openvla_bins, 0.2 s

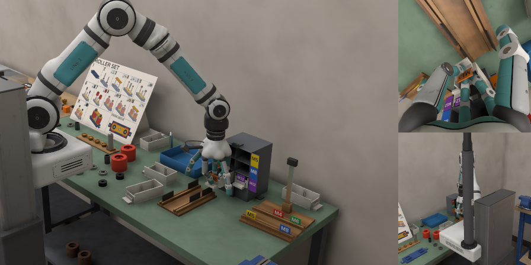R 47 152 1664, -3 92 39, 68 -27 69, 4, tips 0 -10 146, 89 -29 145, 6 9 148, -5 9 147, -90 -29 145. Base. Camera 852, 4 -92 -38

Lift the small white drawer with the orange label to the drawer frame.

128 128 128 128 128 128 1 129 107 142 128 128 128 137 146 142 118 146 142 128 128 128 128 128 128
